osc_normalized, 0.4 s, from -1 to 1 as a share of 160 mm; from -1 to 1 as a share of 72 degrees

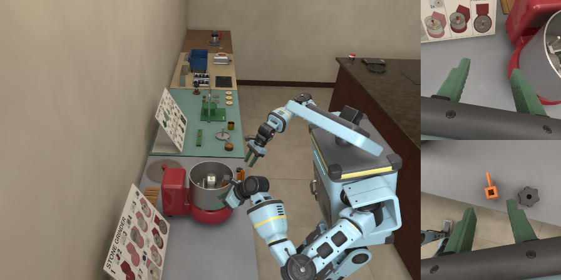R 371 -352 117, 40 20 -90, 43 -90 -1, 41. L 553 130 284, 66 -28 -70, -39 -92 0, 54. Base. Camera 586 1051 1197, 0 -83 -56, -100 -2 2

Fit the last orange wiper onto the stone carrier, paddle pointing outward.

[0.068, 0.016, -0.242, 0.000, -0.001, 0.009, 0.25, 0.000, 0.000, 0.000, 0.000, 0.000, 0.000, 0.01, 0.000, 0.000, 0.000]
